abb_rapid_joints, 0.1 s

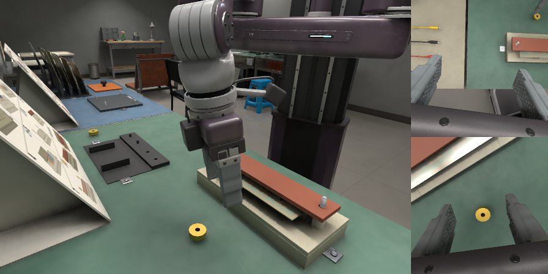R joints -26 62 20 63 13 40 51, 467 50 102, -13 10 -99, 57 82 0, 66. L joints 63 -7 36 117 54 46 50, 302 379 352, 53 -23 -82, -40 -92 0, 94. Torso joints 888. Base. Camera 749 232 324, -73 -56 -39, -62 79 2
T_ROB_R: MoveAbsJ [-26.3,61.6,20.4,62.8,13.2,40.3,50.8], vmax, fine, tool0;
T_ROB_R: g_MoveTo 66.2;
T_ROB_L: MoveAbsJ [63.1,-6.5,35.5,117.4,54.0,45.6,50.0], vmax, fine, tool0;
T_ROB_L: g_MoveTo 94.0;
Set_torso [888.0];
Set_base [0.0,0.0,0.0];

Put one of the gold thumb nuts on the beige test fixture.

T_ROB_R: MoveAbsJ [-26.3,62.9,20.3,61.5,7.6,38.5,46.7], vmax, fine, tool0;
Set_base [-0.1,0.0,0.0];
